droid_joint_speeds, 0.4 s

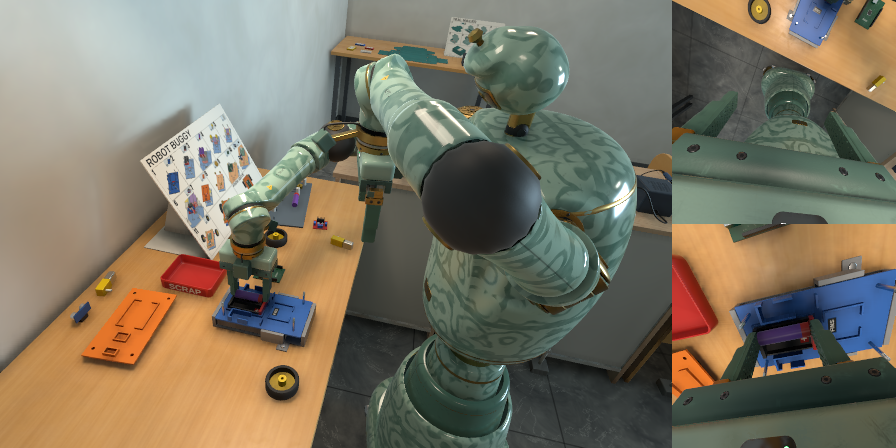R joints 93 -1 -101 59 -117 92 -46, 551 19 65, 0 0 -100, -98 19 0, 64. L joints 142 33 -98 121 162 -104 117, 333 103 350, 0 0 -100, 0 -100 0, 110. Torso joints 295. Base. Camera 413 679 728, -4 -82 -57, -100 -1 9

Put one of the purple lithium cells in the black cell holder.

[-0.02, 0.00, -0.01, -0.02, 0.00, -0.02, 0.00, 0.51, 0.00, 0.00, 0.00, 0.00, 0.00, 0.00, 0.00, 0.00, 0.000, 0.000, 0.000, 0.000]
